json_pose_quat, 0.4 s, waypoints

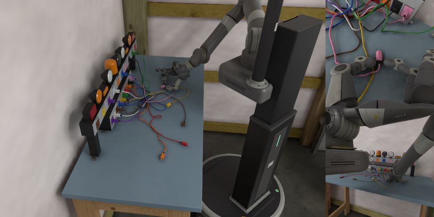R 517 196 862, 36 68 -63, 92 -35 15, 19, tips 0 -22 157, 30 122 159, 0 20 160, -30 125 157. Base. Camera -620 1118 1778, 63 -50 -60, -62 -78 0
{"arm": {"position": [0.517, 0.196, 0.862], "rotation": [0.183, -0.725, -0.540, -0.387], "gripper": 0.019, "thumb": [0.000, -0.022, 0.157], "index": [0.030, 0.122, 0.159], "middle": [0.000, 0.020, 0.160], "ring": [-0.030, 0.125, 0.157]}, "base": [0.000, 0.000, 0.000]}

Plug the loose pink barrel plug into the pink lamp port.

{"arm": {"position": [0.517, 0.196, 0.861], "rotation": [0.182, -0.725, -0.540, -0.387], "gripper": 0.010, "thumb": [0.000, -0.019, 0.158], "index": [0.030, 0.126, 0.156], "middle": [0.000, 0.016, 0.160]}}
